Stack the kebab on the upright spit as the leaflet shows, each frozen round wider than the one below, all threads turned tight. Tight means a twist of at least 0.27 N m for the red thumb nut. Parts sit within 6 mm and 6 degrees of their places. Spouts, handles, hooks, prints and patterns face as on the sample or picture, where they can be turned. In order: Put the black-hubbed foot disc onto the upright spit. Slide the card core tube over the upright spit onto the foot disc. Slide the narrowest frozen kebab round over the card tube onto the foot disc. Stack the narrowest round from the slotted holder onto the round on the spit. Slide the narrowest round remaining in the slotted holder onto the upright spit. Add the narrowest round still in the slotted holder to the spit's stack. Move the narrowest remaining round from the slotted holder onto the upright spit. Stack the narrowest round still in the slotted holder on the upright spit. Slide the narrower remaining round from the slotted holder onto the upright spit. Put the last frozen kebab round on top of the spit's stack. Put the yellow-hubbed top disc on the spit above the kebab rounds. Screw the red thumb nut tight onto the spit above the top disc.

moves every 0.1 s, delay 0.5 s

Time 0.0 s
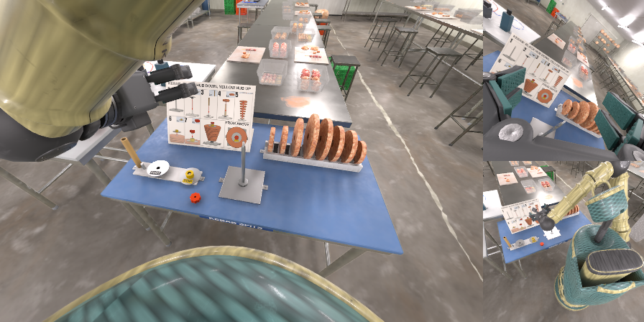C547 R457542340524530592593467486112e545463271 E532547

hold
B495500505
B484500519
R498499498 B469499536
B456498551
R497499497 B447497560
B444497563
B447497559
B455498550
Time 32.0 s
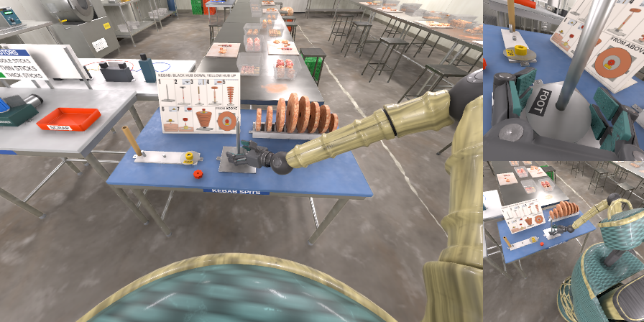C547 R491640396425530559562501578090e620544335 E506547

R498499498500487500500
R498499498500488500500
R500499499500492500500e522539488
R499499499500494500500e515531491
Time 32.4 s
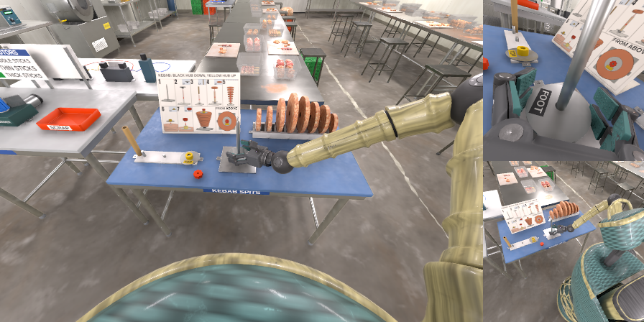C547 R490640396422529556559502581090e622545334 E506547

R500500499501496500500
R500500499501497500500e504511497
R499500500500497500500e500504500
R498499501500496500500e492483506
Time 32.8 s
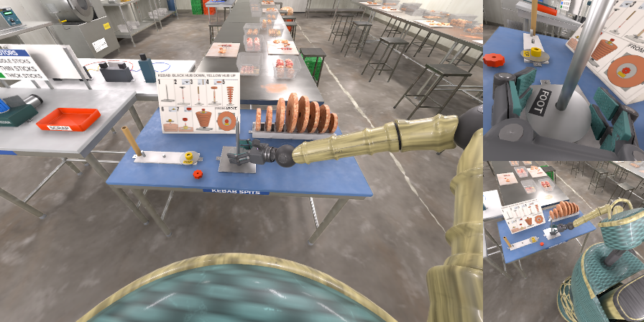C547 R490640395414529542544502590090e632560329 E506547

R499498500500494500500e481464512
R499499500500489500500e471449516
R499499499500485500500
R499499499500484500500
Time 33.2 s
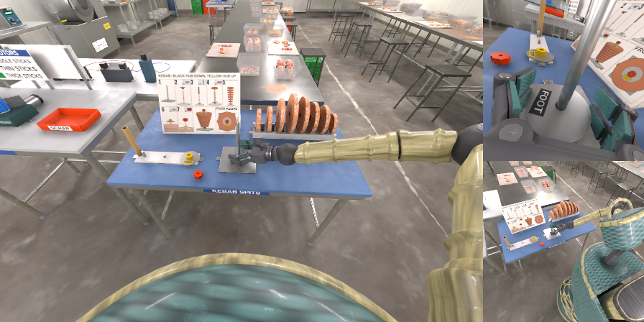C547 R490640395412529537539501592090e638570326 E506547

R499499499500484499500
R499499500501487499500
R499500500501490500500
R500500500500495500500
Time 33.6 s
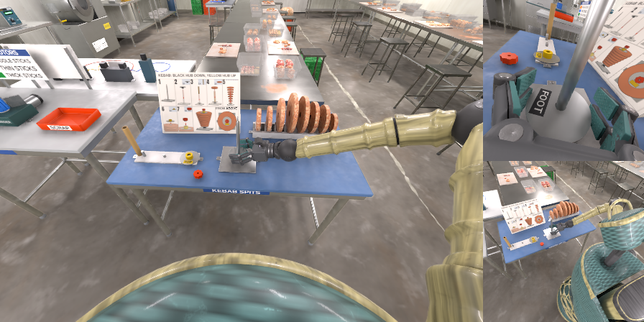C547 R490639395407529525526501596090e631557330 E506547

hold
R499499500500500500500
hold
R500500500500500500518
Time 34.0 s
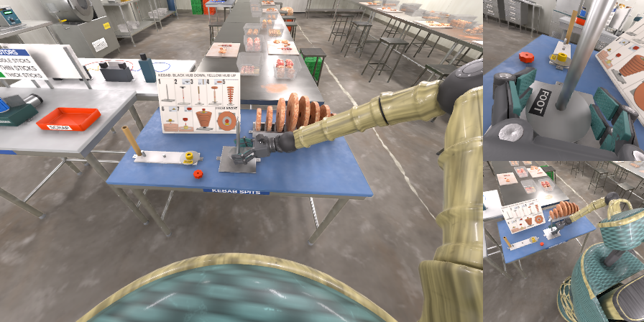C547 R490640395405529505505501600090e615541337 E506547

hold
hold
hold
hold
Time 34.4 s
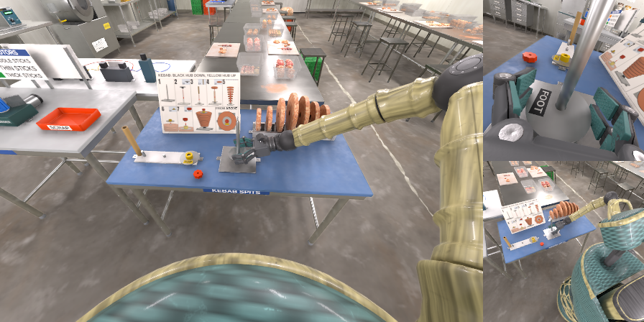C547 R490640395404529502502501600090e612540338 E506547

hold
R501499500
R510496499
R518493499
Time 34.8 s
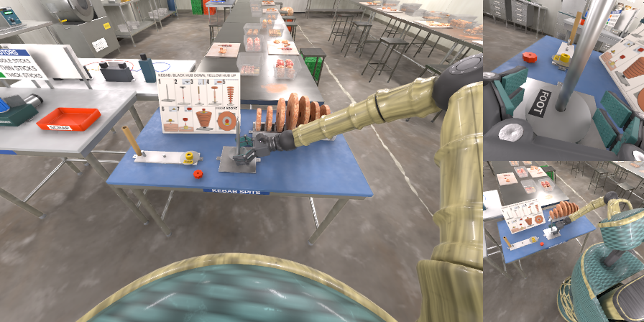C547 R490640395404529502502501600108e612540338 E506547

R519488499
R513483500
R506471499
R500457498e500466486
R492448497e495461485
R485447497e492462486
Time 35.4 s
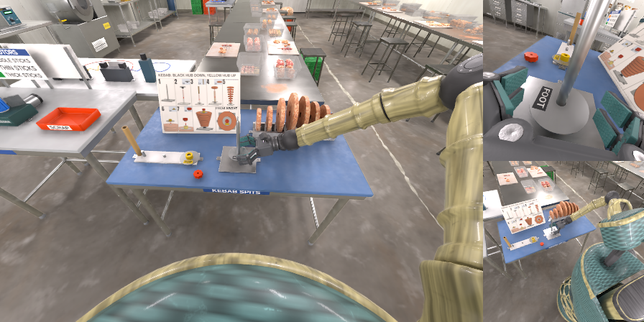C547 R494638394404529502503501600108e615538336 E506547

R479449497e489465488
R474450498501500501500e488469489
R468454498504502501500
R463459498508505501500
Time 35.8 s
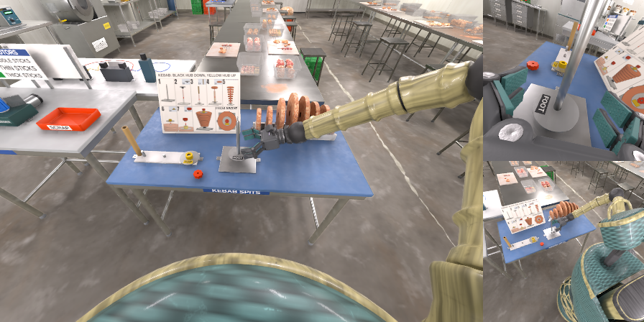C547 R498626394404529502503501600108e617528331 E506547

R461466499511509500500
R461473500512511500500
R465481500510510499500
R472489500507509499500
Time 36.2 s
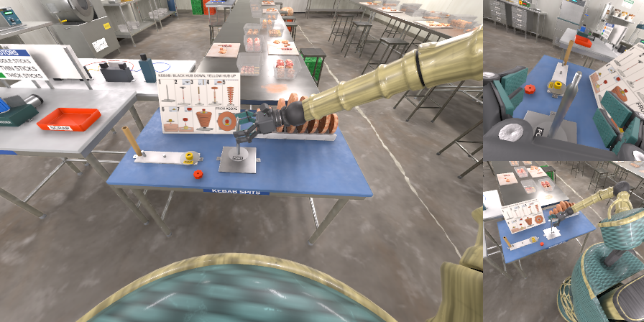C547 R489604393404529502503501600108e612513326 E506547

R478494499505507499500
R484497500503505498500
R483497500502505498500e510566517
R477497500501506498500e500568520
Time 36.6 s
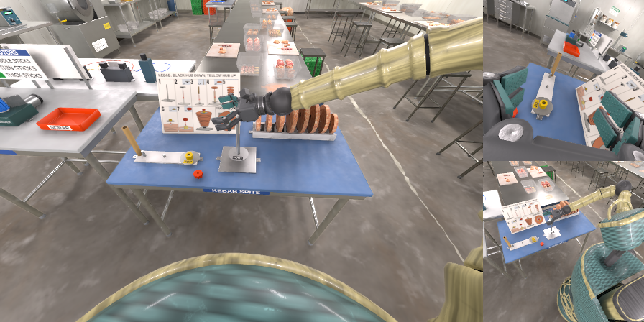C547 R473588392406528517514486598108e614513325 E506547

R468499502500508497500e483562525
R457500503499509495500e465545529
R448502502498510493500
R445506502495509491500
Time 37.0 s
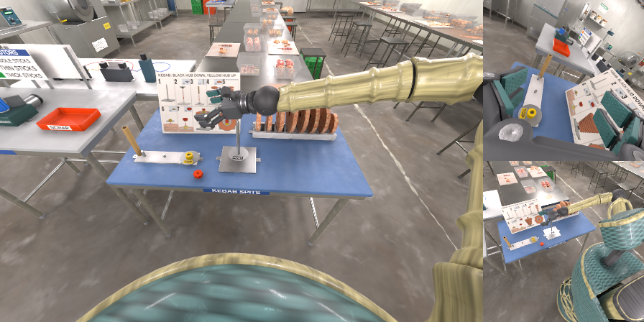C547 R462585392409529529524478595108e621535331 E506547

R445510503493508491500
R445514503491506491500e435483520
R446518503490504490500e434483516
R448520504489502490500
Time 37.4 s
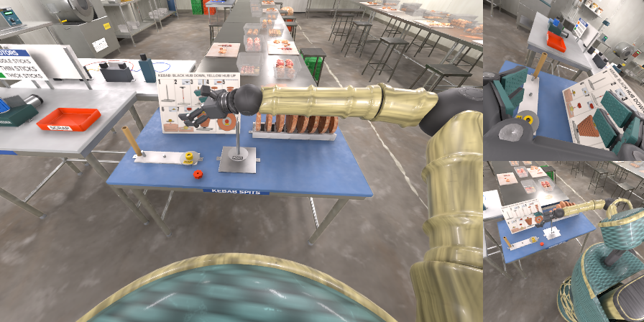C547 R449584393414534539532476592108e614558341 E506547

R449522504488500491500
R449523505488498491500
R451525505489495493500e441514506
R453526505490491494500
